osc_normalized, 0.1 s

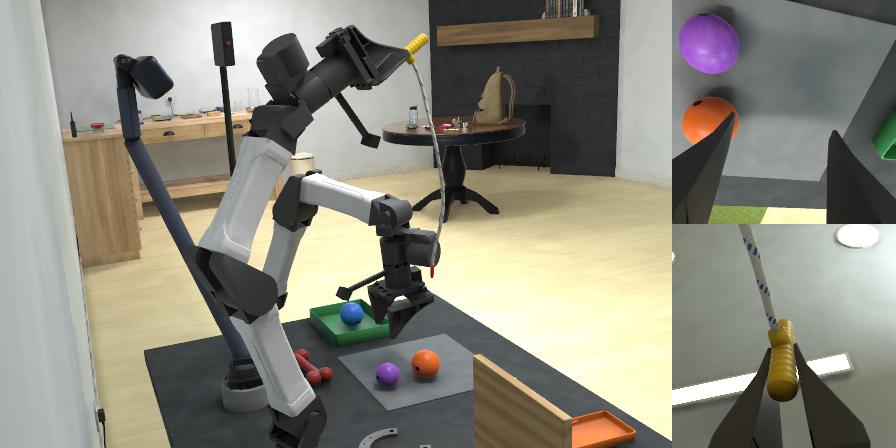R 297 -209 670, 84 23 50, -24 97 -5, 17. L 307 41 102, 10 11 -99, -17 98 9, 75. Camera -27 -1391 704, 16 96 -24, 98 -18 -6

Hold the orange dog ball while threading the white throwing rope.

[0.000, 0.000, 0.005, 0.003, -0.005, 0.000, 0.82, 0.016, -0.107, -0.013, 0.027, -0.121, 0.136, -1.00]
